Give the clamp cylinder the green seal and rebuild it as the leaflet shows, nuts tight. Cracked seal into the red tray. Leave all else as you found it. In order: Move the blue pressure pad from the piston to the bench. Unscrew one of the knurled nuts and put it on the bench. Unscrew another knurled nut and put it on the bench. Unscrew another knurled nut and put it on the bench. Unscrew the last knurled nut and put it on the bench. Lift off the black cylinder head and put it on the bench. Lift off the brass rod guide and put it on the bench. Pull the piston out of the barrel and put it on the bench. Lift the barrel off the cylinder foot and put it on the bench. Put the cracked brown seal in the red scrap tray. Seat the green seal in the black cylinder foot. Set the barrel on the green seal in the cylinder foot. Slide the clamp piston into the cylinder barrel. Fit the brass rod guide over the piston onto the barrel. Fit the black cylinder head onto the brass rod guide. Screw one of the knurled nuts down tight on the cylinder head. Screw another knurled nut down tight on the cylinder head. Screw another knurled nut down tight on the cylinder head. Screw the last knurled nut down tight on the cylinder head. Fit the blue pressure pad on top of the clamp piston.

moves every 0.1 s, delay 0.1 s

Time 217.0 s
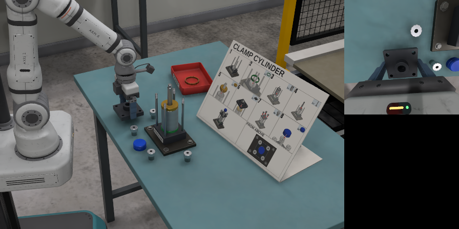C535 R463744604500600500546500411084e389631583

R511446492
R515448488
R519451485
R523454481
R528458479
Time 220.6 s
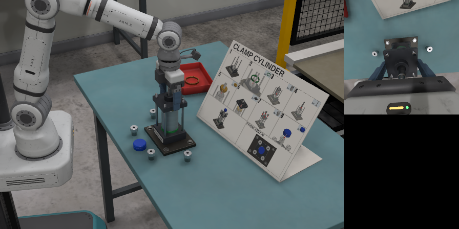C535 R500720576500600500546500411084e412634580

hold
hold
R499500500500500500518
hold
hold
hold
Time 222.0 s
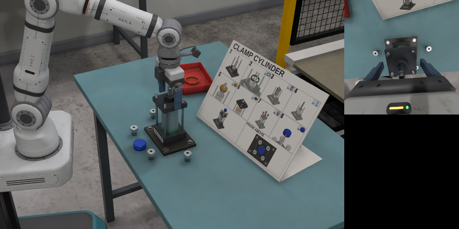C535 R500713576500600500546500411102e409634581

R495453501500500500460
R490463502500500501460
R483484503500500501460
R476505503500500500460
R472526504500500500461
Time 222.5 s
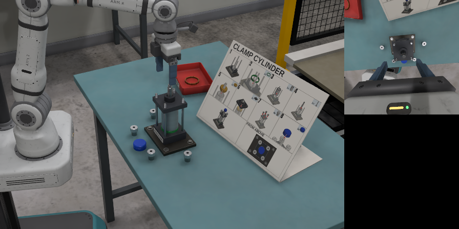C535 R495697577500600500546500411071e401632581

R471539504
R473548504
R474550504
R475550504
R476549504
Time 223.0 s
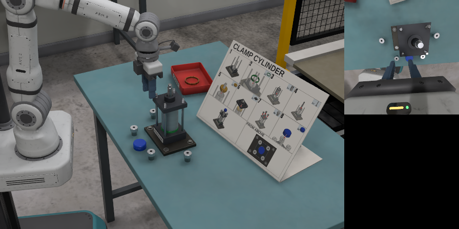C535 R480721579500600500546500411037e393631582

R478548503
R480544503
R484536502
R488527502
R493515501
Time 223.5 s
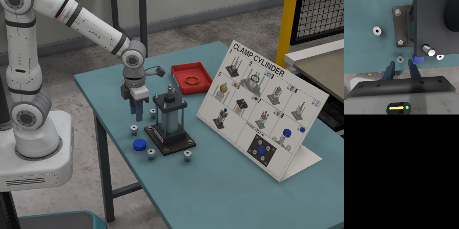C535 R471741580500600500546500411037e394631582

hold
hold
hold
hold
R500510499
R500519499
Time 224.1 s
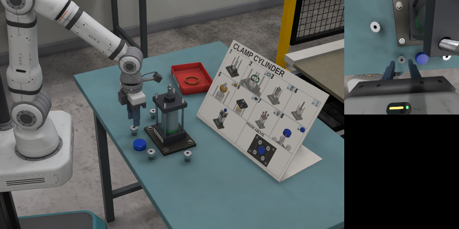C535 R470745580500600500546500411037e395631582

R500522500499500500500
R499517500
R499509500
hold
hold
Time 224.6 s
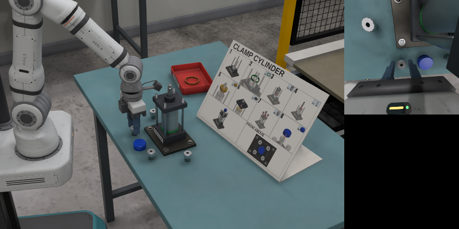C535 R470751580500600499546500411037e400632582

R500500500500500500476
hold
hold
hold
hold
hold
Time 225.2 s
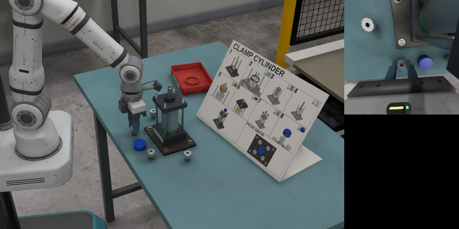C535 R470751580500600499546500411026e400632582

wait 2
R500489500
R500477500500497500500
R500463500500480500500
R501455500500460500500
R503450500500447500500
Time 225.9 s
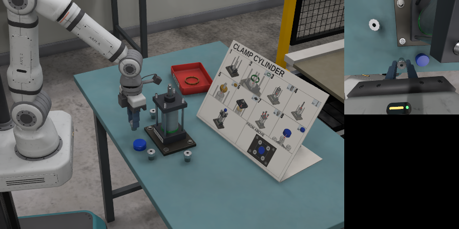C535 R470740580500600499561499421026e391631582

R505449500500444500500
R509450500500443501500
R513452499500443501500
R520455499500443500500
R525459499500443500500
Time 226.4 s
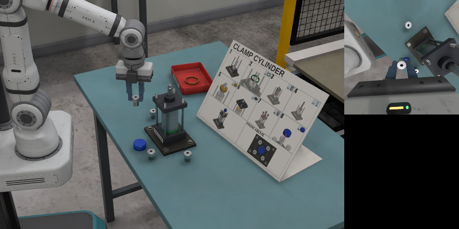C535 R474715580500600500600500507026e386631582

R530469499500442500500
R532482499500442500500
R527496499500443500500
R518505499500447500500
R509506500500465500500
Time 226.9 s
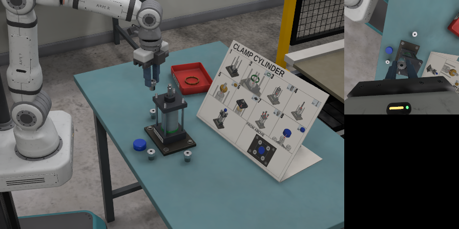C535 R489705580500600500541500591026e397631582

R503503500
hold
R499500500500500500500
hold
hold
R500502499
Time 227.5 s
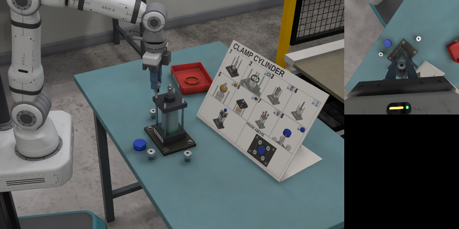C535 R489706580500600500529500596026e398631582

R500505499501499500500
R500508500
R500508500500500500500
R500508500
R500507500
